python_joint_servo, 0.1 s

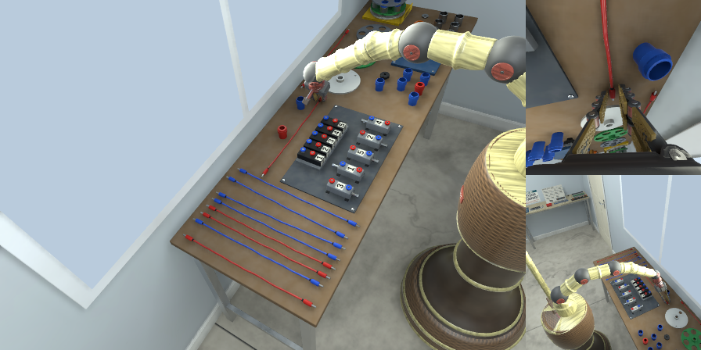R joints 19 60 24 45 -43 45 119, 775 -401 880, 4 -53 -85, 95 -25 21, 23. Torso joints 322. Base. Camera 492 892 2012, 27 -57 -78, -95 -30 -11
arm.servo_j([0.335, 1.048, 0.415, 0.785, -0.751, 0.794, 2.069])
arm.gripper.move(0.023)
torso.move(0.322)
base.move(0.000, 0.000, 0.000)

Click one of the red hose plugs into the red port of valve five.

arm.servo_j([0.336, 1.057, 0.417, 0.780, -0.755, 0.787, 2.074])
